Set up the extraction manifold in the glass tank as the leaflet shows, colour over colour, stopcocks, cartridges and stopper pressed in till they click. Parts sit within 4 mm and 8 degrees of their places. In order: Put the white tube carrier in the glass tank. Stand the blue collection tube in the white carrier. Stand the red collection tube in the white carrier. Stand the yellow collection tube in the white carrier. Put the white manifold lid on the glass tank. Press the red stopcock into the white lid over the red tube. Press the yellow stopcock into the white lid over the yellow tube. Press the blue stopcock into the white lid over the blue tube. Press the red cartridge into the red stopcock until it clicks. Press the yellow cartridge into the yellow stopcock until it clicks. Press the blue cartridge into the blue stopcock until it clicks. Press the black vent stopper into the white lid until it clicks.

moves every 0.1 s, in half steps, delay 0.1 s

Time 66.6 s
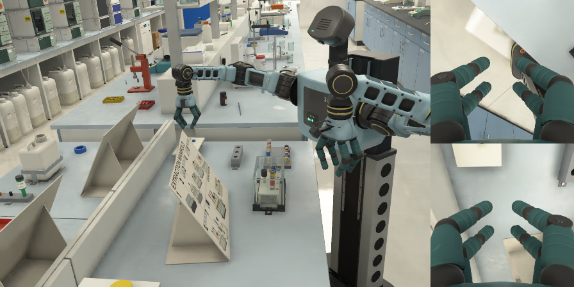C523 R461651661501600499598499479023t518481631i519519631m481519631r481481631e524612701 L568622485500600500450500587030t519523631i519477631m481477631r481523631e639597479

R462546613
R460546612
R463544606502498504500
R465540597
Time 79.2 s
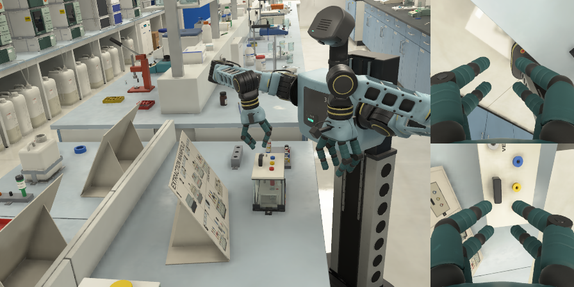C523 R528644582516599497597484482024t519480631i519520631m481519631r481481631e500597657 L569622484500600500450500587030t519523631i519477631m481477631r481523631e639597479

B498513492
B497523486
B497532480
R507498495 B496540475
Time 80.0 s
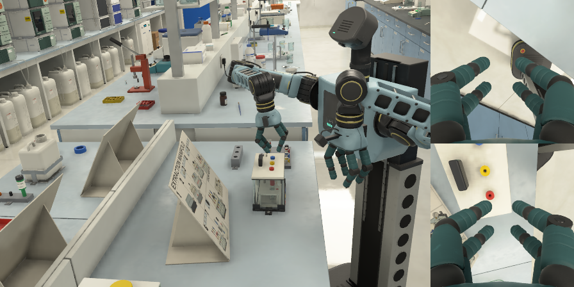C523 R541644570516599495594484470024t519480631i519520631m481519631r481481631e519597648 L570622468500600500461500592030t519523631i519477631m481477631r481523631e639597457

B494566458
B494567458
B493567458
B493565459
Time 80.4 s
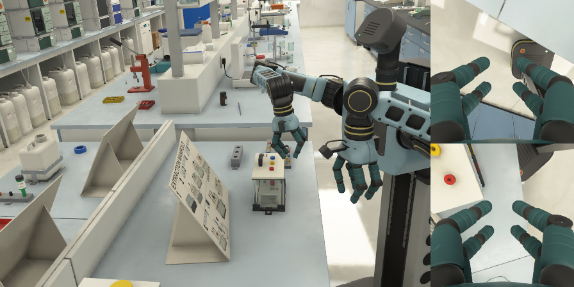C523 R553644555515599494590484459024t519480631i519520631m481519631r481481631e540597636 L569622451500600500472500596030t519523631i519477631m481477631r481523631e637597433

B494562461
B495558464
B495552468
B495544472
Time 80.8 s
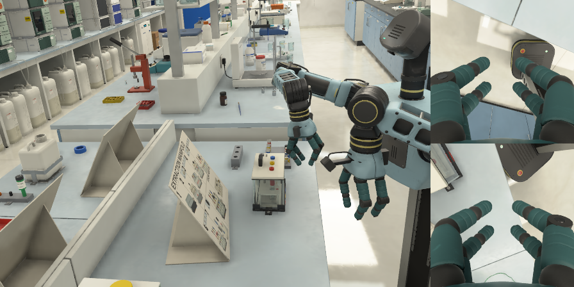C523 R562644540514599492585484450024t519480631i519520631m481519631r481481631e559597622 L567622435500600500483500598030t519523631i519477631m481477631r481523631e632597409

B496536477
B497528482
B498518488
B499509495
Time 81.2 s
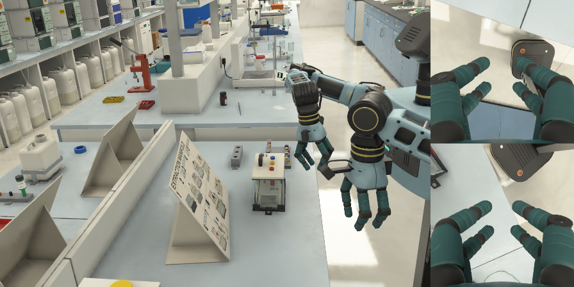C523 R567644532514599491582484444024t519480631i519520631m481519631r481481631e570597613 L565622427500600500489500599030t519523631i519477631m481477631r481523631e627596395

hold
hold
hold
hold
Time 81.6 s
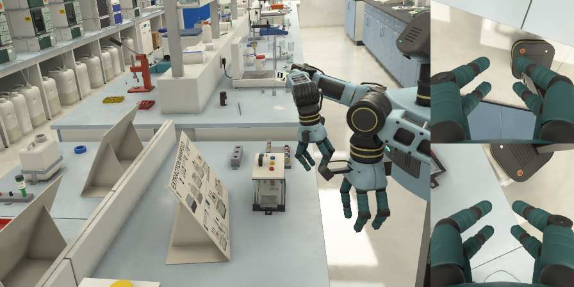C523 R567644532514599491581484444024t519480631i519520631m481519631r481481631e571597612 L565622426500600500489500599030t519523631i519477631m481477631r481523631e627596393

hold
hold
hold
hold
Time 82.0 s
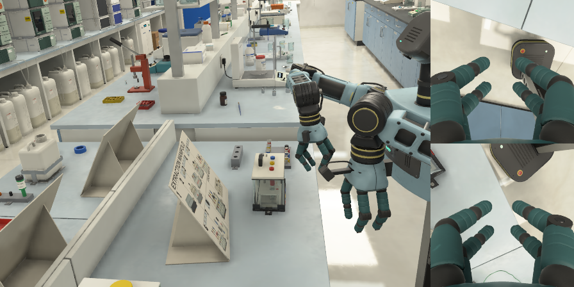C523 R567644531514599491581484444024t519480631i519520631m481519631r481481631e571597611 L565622426500600500489500599030t519523631i519477631m481477631r481523631e627597393

R501504523499504501500t500502499i500498499m500497499r500503499
R501508547499508504500t500506498i500491497m500490497r500509497
R501516584498514509500t500503499i500496499m500495499r500504499
R500520612498518511500t500506498i500491497m500490496r500509497
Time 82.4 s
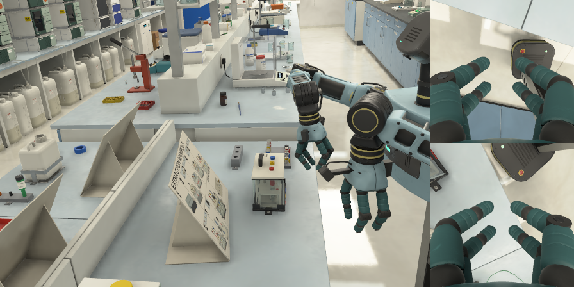C523 R567645535512599490580484442016t519484630i519516630m481514630r481485630e573598614 L565622426500600500489500599030t519523631i519477631m481477631r481523631e627597393

R501524632497522513500t500498501i500503501m500505501r500496501
R499526640498522514500i500504502r500495502
R500528642499524513500
R500528642499524513500
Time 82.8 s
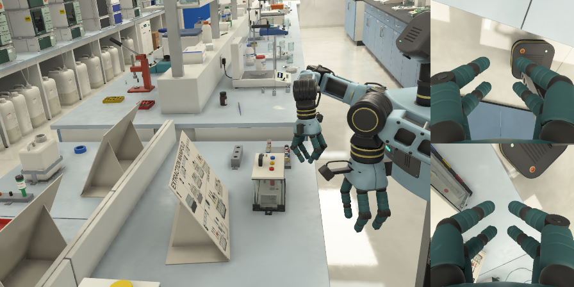C523 R566649557503599487574489433017t519483631i519516630m481516630r481484630e589604632 L565622426500600500489500599030t519523631i519477631m481477631r481523631e627597393

R500528642499524513500
R500528642499524513500
R500528642499524513500e654546519
R500528642501524514500e643544504
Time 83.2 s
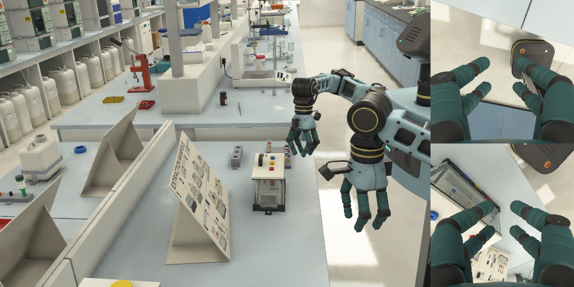C523 R565654580494599485564492424019t519482631i519518631m481518631r481482631e615613643 L565622426500600500489500599030t519523631i519477631m481477631r481523631e627597393

R497528642500524516500e636542492
R497528642500524516500e622534483
R499528643498524514500e606528476
R500528642499524513500e588520476
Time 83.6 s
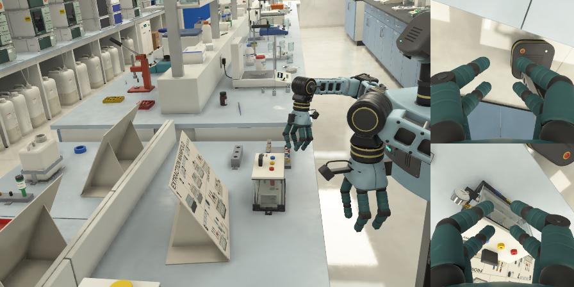C523 R564658603484597484554496416019t519482631i519518631m481518631r481482631e639620643 L565622426500600500489500599030t519523631i519477631m481477631r481523631e627597393

R500528642499524513500e569520476
R500528642501526514500e555520477
R499526643501526514500e540514482
R499528643500526516500e529514485
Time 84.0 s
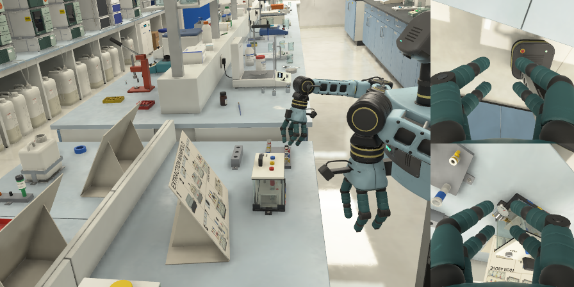C523 R564663626475596486542497409019t519482631i519518631m481518631r481482631e652624639 L565622426500600500489500599030t519523631i519477631m481477631r481523631e627596393

R499528643500524516500e516512490
R499528643500524516500e508514494
R499526638499524513500e494510500
R499524628499524513500e489508504
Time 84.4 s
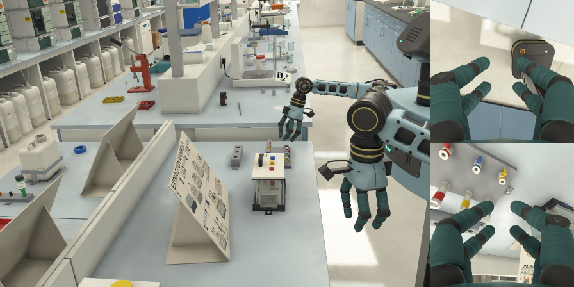C523 R563668650465593488530499404019t519482631i519518631m481518631r481482631e655626637 L565622426500600500489500599030t519523631i519477631m481477631r481523631e627597393

R499520603501520511500e489506504
R501514578502514510500e489506504
R500508545
hold
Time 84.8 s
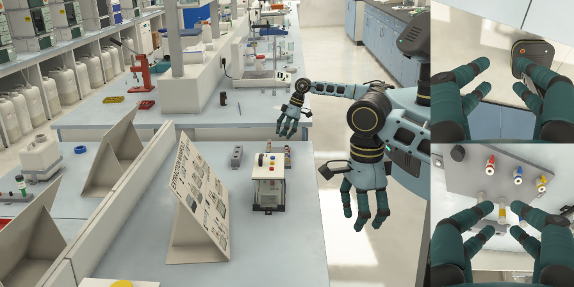C523 R562671667459591491520499402019t519482631i519518631m481518631r481482631e653627638 L565622426500600500489500599030t519523631i519477631m481477631r481523631e627597393

hold
hold
hold
R503498500
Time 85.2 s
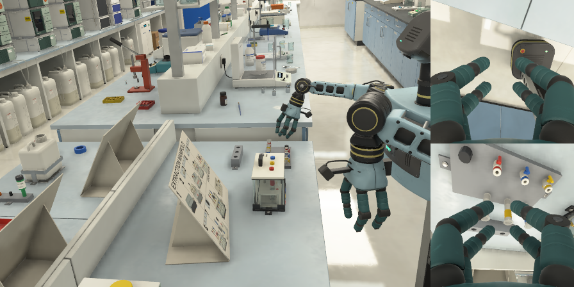C523 R562672668458590492519500402019t519482631i519518631m481518631r481482631e653627638 L565622426500600500489500599030t519523631i519477631m481477631r481523631e627596393

hold
hold
R501496499
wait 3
R504518504500502500500
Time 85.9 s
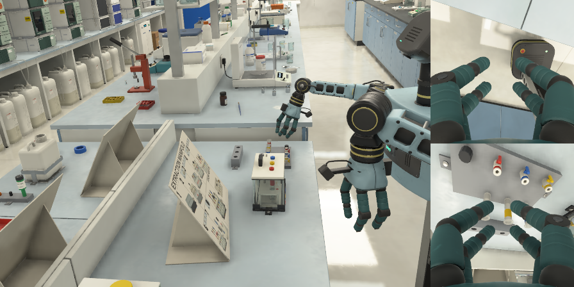C523 R562671668458591492519500402019t519482631i519518631m481518631r481482631e653627638 L565622426500600500489500599030t519523631i519477631m481477631r481523631e627596393

R506538508
R509562511
R509572511500502500500
R506568508e496514499
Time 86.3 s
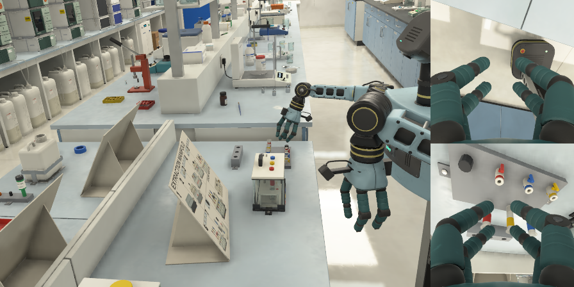C523 R563678670458591492518500402019t519482631i519518631m481518631r481482631e653628638 L565622426500600500489500599030t519523631i519477631m481477631r481523631e627596393

R504556504
R503544500
R503536500
R501522499
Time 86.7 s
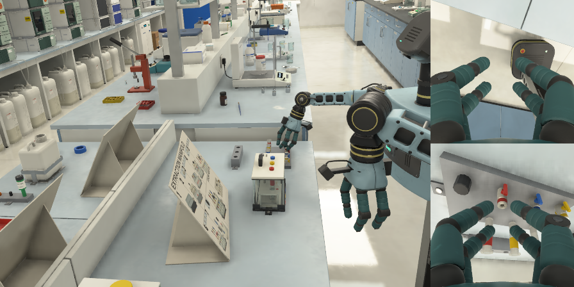C523 R563688670458591492518500402019t519482631i519518631m481518631r481482631e653629638 L565622426500600500489500599030t519523631i519477631m481477631r481523631e627597393

hold
hold
hold
Rt500504500i500495500m500496500r500505500
hold
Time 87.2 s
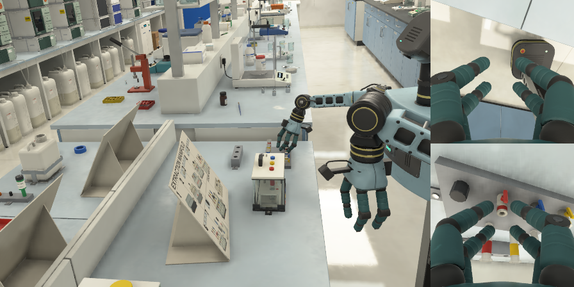C523 R563690670458591493517500402019t519482631i519518631m481518631r481482631e652630638 L565622426500600500489500599030t519523631i519477631m481477631r481523631e627596393

Rt500504500i500495500m500496500r500505500
Rt500504500i500495500m500496500r500505500
Rt500504500m500496500r500504500
Rt500499500i500500499m500496501
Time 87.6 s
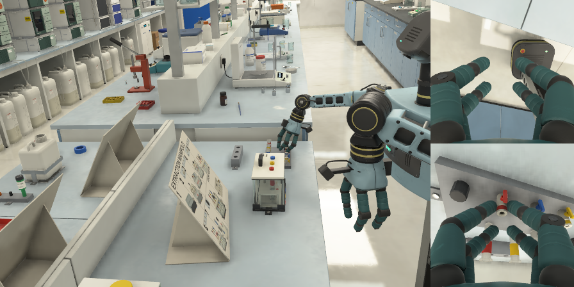C523 R563690670458591493517500402010t519487631i519513632m481513631r481488631e652630638 L565622426500600500489500599030t519523631i519477631m481477631r481523631e627596393

Rt500507497i500487494m500491496r500511495
Rt500515492i500476487m500480489r500521488
Rt500521489i500469482m500474483r500527482
Ri500471483r500523485
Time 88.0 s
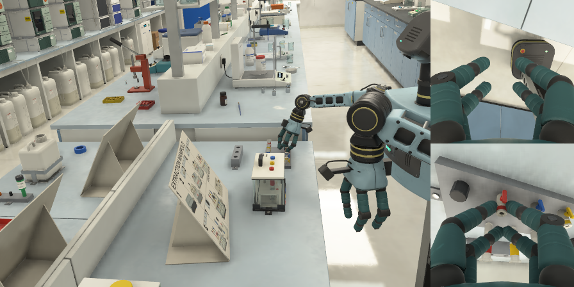C523 R563690670458591493517500402007t519488630i519511630m481506629r481495628e652630638 L565622426500600500489500599030t519523631i519477631m481477631r481523631e627596393

R503496500i500470483m500478486
R503480500i500470482
R501460496
R496436480e506492500
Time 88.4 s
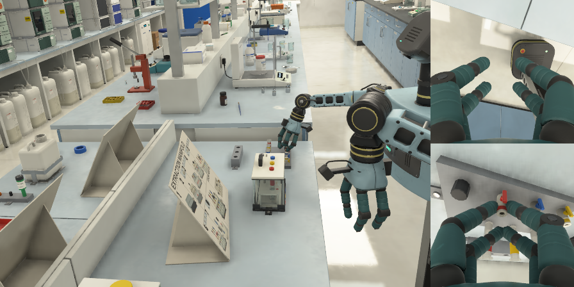C523 R563688670458591493517500402006t519489630i519511630m481506628r481496628e653630638 L565622426500600500489500599030t519523631i519477631m481477631r481523631e627597393

R490422460e510492498
R480420432e510492498
R474428408e506490500
R469434393e501490501
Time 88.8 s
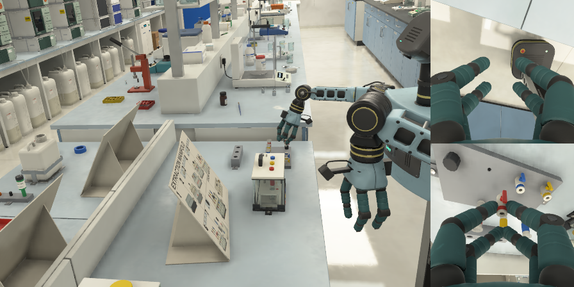C523 R561676663458591493517500401006t519489630i519511630m481506628r481496628e654628637 L565622426500600500489500599030t519523631i519477631m481477631r481523631e627597393

R467438386e493490505
R469438384e485490508
R467440383e477490511
R469444381e468486515
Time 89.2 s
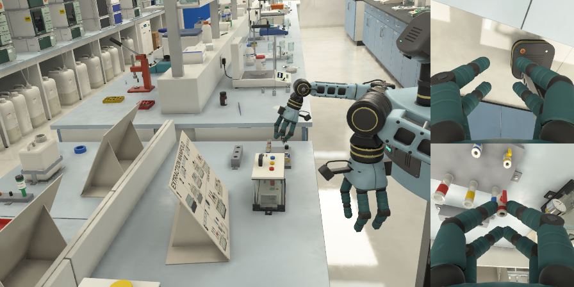C523 R556666645458591494517501401006t519489630i519511630m481506628r481496628e654626638 L565622426500600500489500599030t519523631i519477631m481477631r481523631e627597393

R466448382e460486518
R466456379e447484520
R465462376e436482521
R465468373e423478520
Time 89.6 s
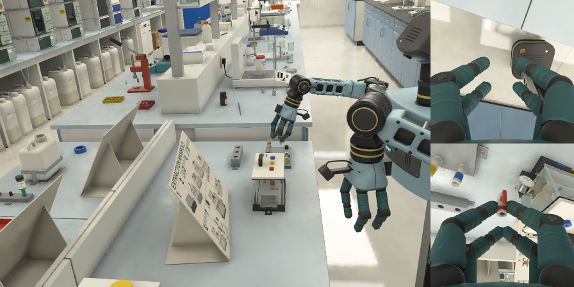C523 R550658625458591494517501401006t519489630i519511630m481506628r481496628e648624640 L565622426500600500489500599030t519523631i519477631m481477631r481523631e627597393

R465474373e416472519
R465482373e405472514
R465490373
R464494372
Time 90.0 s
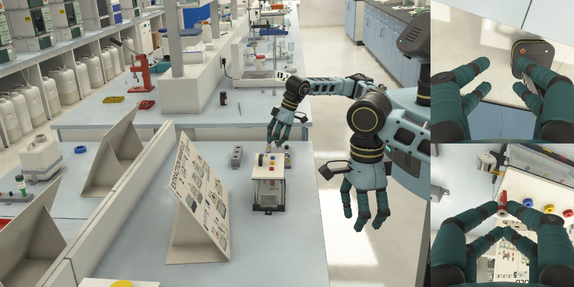C523 R544654604458591493517501401006t519489630i519511630m481506628r481496628e634620644 L565622426500600500489500599030t519523631i519477631m481477631r481523631e627597393

R465498373
R467498377
R469500387
R476498409
